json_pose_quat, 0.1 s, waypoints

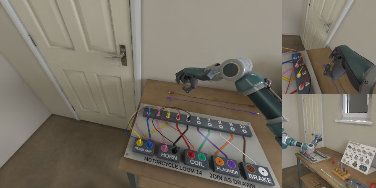R 603 -58 1016, 1 29 -96, 71 67 21, 11, tips 18 29 106, 17 66 108, 6 43 74, -10 40 66, -21 39 60. Base. Camera 134 16 1391, 70 18 -69, 24 -97 0
{"arm": {"position": [0.603, -0.058, 1.016], "rotation": [0.052, -0.382, -0.912, -0.138], "gripper": 0.011, "thumb": [0.018, 0.029, 0.106], "index": [0.017, 0.066, 0.108], "middle": [0.006, 0.043, 0.074], "ring": [-0.010, 0.040, 0.066], "little": [-0.021, 0.039, 0.060]}, "base": [0.000, 0.000, 0.000]}

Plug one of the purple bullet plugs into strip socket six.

{"arm": {"position": [0.620, -0.057, 1.016], "rotation": [0.092, -0.454, -0.875, -0.143], "gripper": 0.012, "thumb": [0.018, 0.029, 0.107]}}
